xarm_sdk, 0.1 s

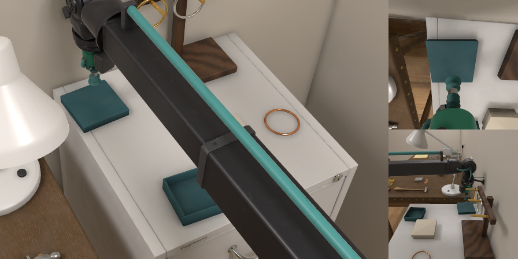R 803 -684 72, 0 0 -100, -46 -89 0, 40. Camera 458 159 921, 11 -67 -73, -96 -25 8
arm.set_servo_cartesian([803.0, -684.0, 71.6, 179.8, 0.2, -27.3])
arm.set_gripper_position(850)

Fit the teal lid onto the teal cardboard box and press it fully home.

arm.set_servo_cartesian([804.1, -683.1, 38.8, 179.8, 0.2, -27.3])
arm.set_gripper_position(0)
